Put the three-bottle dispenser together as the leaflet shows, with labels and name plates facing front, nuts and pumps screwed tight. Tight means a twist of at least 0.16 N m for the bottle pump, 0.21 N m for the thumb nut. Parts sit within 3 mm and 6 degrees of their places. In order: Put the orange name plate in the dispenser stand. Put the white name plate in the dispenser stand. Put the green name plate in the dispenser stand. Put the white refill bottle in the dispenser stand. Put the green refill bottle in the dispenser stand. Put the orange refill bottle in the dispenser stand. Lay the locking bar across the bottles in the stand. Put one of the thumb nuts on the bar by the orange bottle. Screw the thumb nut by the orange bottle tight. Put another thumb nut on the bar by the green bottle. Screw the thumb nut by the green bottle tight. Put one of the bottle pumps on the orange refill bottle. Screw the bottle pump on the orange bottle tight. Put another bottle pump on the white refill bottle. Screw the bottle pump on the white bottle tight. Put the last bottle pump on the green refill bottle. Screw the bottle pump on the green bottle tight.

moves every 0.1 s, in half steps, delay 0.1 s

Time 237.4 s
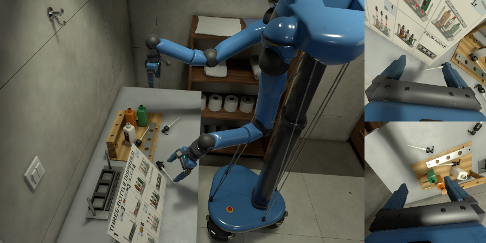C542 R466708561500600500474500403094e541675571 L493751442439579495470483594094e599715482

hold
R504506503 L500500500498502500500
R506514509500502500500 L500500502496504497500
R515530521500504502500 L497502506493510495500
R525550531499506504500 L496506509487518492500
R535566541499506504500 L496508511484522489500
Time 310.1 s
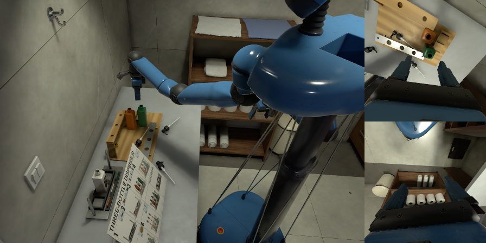C542 R617758548486597520403491477094e670711471 L442725554497600502488498599068e501679498

L508494523499514498500
L502498510499508498500
hold
L499498498
hold
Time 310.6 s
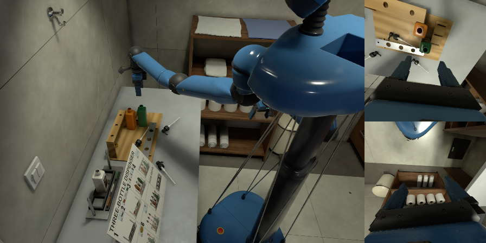C542 R617758548486597520403491477094e670711471 L444724559500600500503500600068e500671502

hold
hold
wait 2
L502500499
hold
hold
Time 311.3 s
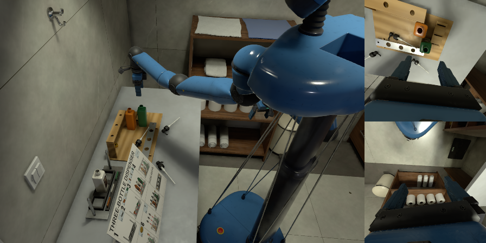C542 R617758548486597520403491477094e670711471 L444724559500600500503500600068e500671502

hold
R500504500 L500504500
R500514500e499516498 L500514500e500516500
R500530500e499534498 L500530500e500536500
R500542500e500542500 L500544500e500546500
R500552500e499540498 L500552500e502544499
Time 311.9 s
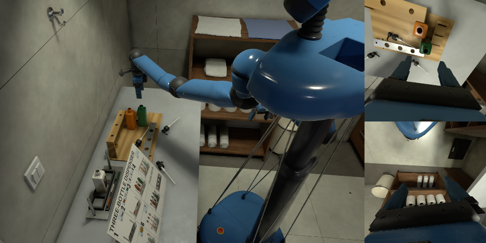C542 R617763548486597520403491477094e670715471 L444729559500600500503500600068e500675502

R500550500e499538498 L500550500e500542500
R500540500e500540500 L500540500e500540500
R502538499e500540500 L500538500e500540500
R502540499e500540500 L500540500e500542500
R500540500e500540500 L500538500e500542500
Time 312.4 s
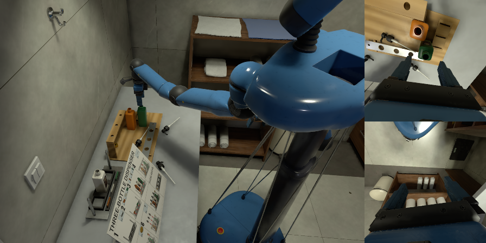C542 R617775548486597520403491477094e670726471 L444741559500600500503500600068e500687502

R500532500e500540500 L500532500e500540500
R500518500e499534503 L500518500e500532500
hold
hold
hold
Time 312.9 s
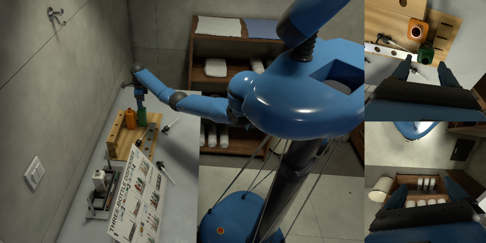C542 R617781548486597520403491477094e670735471 L444747559500600500503500600068e500696502

hold
hold
L500510500
L500524500
L500542500
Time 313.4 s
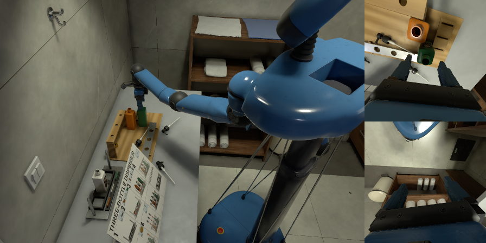C542 R617781548486597520403491477094e670735471 L444749559500600500503500600068e500695502

L500556500
L500554500
L500542500
L500528500501500502500
L500516500
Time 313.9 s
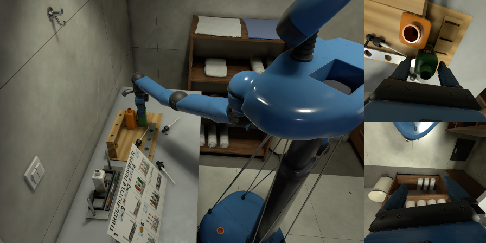C542 R617781548486597520403491477094e670735471 L444761559501600500503500600068e500695502

hold
hold
L500500500500500500469
hold
hold
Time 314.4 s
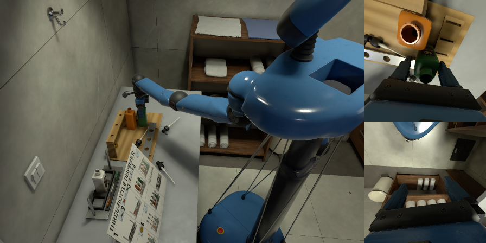C542 R617781548486597520403491477094e670735471 L444763559500600500503500600068e500695502

hold
hold
hold
L500500500
hold
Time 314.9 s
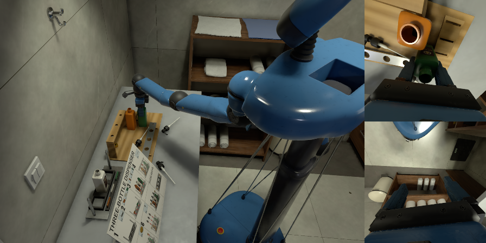C542 R617781548486597520403491477094e670735471 L444763559500600500503500600049e500695502

hold
hold
R500496500 L500496500
R500484500e500484500 L500484500e500484500
R500468500e500466500 L500468500e500466500
R500456500e500458500 L500454500e500460500
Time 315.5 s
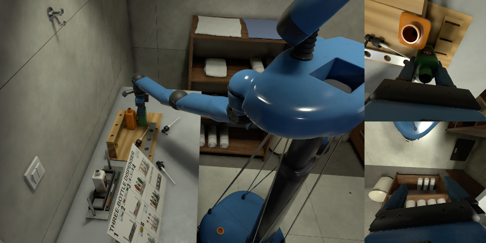C542 R617779548486597520403491477094e670734471 L444761559500600500503500600049e500693502

R502448499e499460503 L502446499e502464499
R502452499e500460500 L502452499e502464499
R500458500e500460500 L500458500e500460500
R500462500e500460500 L500460500e500460500
R500462500e500460500 L500460500e500460500
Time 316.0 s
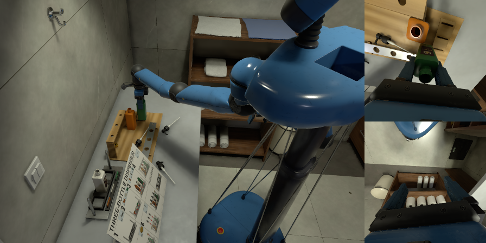C542 R617767548486597520403491478094e670723471 L444749559500600500503500600049e500683502

R500462500e500460500 L500462500e500460500
R500466500e502460499 L500466500e500460500
R500476500e502462499 L502476499e498460501
L502490499
hold
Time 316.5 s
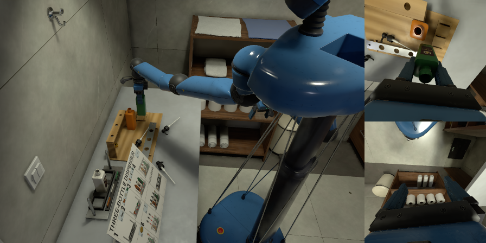C542 R617758548486597520403491477094e670712471 L444739559500600500503500600049e500671502

hold
hold
hold
L499482498
L497466495
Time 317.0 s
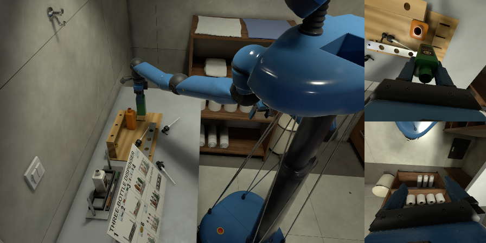C542 R617758548486597520403491477094e670711471 L445739559500600500503500600049e500671502

L495442489
L493422481500498500500
L487414462504488503500
L478416444508476507500
L471430429512464512500
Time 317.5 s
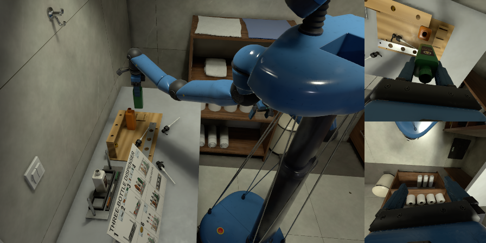C542 R617758548486597519403491477094e670711471 L442721553497600503497497600049e500677499

L467446420518452514500
L466464417520444515500
L464474418520442515500
L464484418521442512500
L466490417523442511500
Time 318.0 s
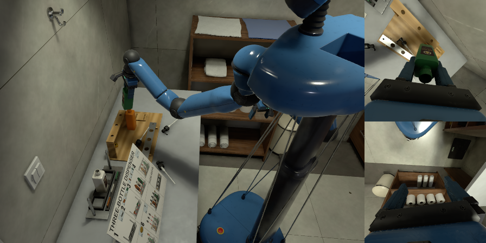C542 R617758548486597520403491477094e670711471 L433709531479597515452477585049e501692485

L466494419522442510500
L466496419521440508500
L466496419522440505500
L469498420523440502500
L469500420522440501500
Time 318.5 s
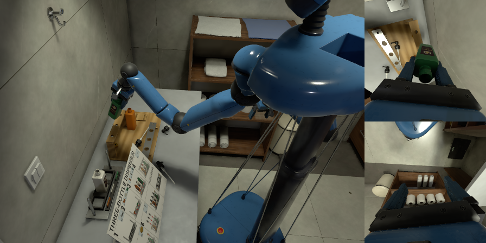C542 R617758548486597520403491477094e670711471 L423707508462591519418458539049e503701471

L469502420521438497500
L471504419521438492500
L473508418520440491500
L474516420519440489500
L476524421517440485500
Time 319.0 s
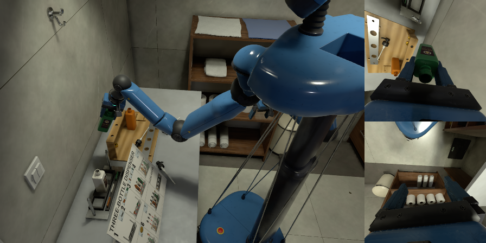C542 R617758548486597520403491477094e670711471 L416709488458589514410460484049e502704461

L478532424514440482500
L480542430513440481500
L483554435512440479500
L485562443511442477500
L490572454511442475500
